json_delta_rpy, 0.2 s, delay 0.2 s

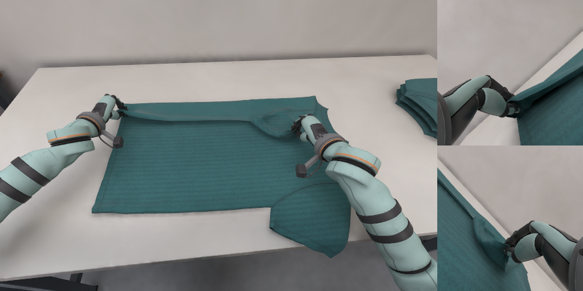R 568 -262 849, 57 3 -82, 82 5 57, 0, tips 12 39 102, 18 44 105, 3 45 103. L 693 227 841, 61 -18 -77, -77 7 -63, 0, tips 13 -30 106, 19 -41 105, 4 -39 105. Base. Head -5 38. Camera 198 -8 1271, 62 -7 -78, -9 -100 2

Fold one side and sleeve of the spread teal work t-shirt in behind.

{"right": {"position": {"x": 0.5, "y": 0.3, "z": -0.7}}, "left": {"position": {"x": 0.3, "y": 0.5, "z": -0.1}, "rotation": {"roll": 0.4, "pitch": -0.5, "yaw": 0.0}}}
